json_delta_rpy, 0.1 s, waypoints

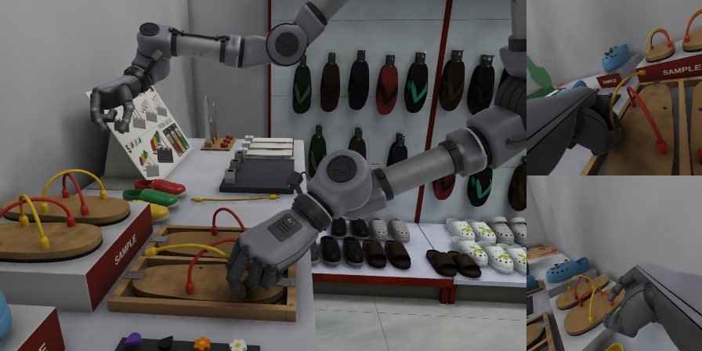R 655 -34 215, -17 62 -76, 89 42 15, 11, tips 15 28 124, 22 64 125, 5 44 74, -11 40 66, -27 37 60. L 363 271 38, 34 -4 -94, -74 -63 -24, 2, tips 16 -41 122, 21 -59 125, 5 -56 125, -12 -43 56, -28 -40 51. Base. Camera 333 758 390, 0 -94 -34, -100 0 0

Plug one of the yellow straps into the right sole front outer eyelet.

{"right": {"position": {"x": -1.6, "y": -1.3, "z": -0.5}, "rotation": {"roll": -0.3, "pitch": 0.2, "yaw": -0.4}, "grip": 0.12, "thumb": {"thumb_x": -0.4, "thumb_y": -0.5, "thumb_z": 0.0}, "index": {"index_x": -0.6, "index_y": 0.1, "index_z": 0.0}, "middle": {"middle_x": 0.0, "middle_y": 0.0, "middle_z": 0.1}, "ring": {"ring_x": -0.2, "ring_y": 0.1, "ring_z": -0.5}, "little": {"little_x": -0.3, "little_y": 0.1, "little_z": -0.6}}, "left": {"position": {"x": 0.3, "y": 0.3, "z": 4.1}, "rotation": {"roll": -0.4, "pitch": 0.7, "yaw": 0.2}, "grip": 0.00, "thumb": {"thumb_x": 3.7, "thumb_y": -28.2, "thumb_z": -14.9}, "index": {"index_x": -2.1, "index_y": 19.9, "index_z": -8.3}, "middle": {"middle_x": 0.0, "middle_y": 16.8, "middle_z": -9.0}, "ring": {"ring_x": 0.2, "ring_y": -0.1, "ring_z": 0.0}, "little": {"little_x": 0.2, "little_y": -0.1, "little_z": -0.1}}, "base": {"forward": 0.1, "left": -0.2, "turn_left": 0.0}}
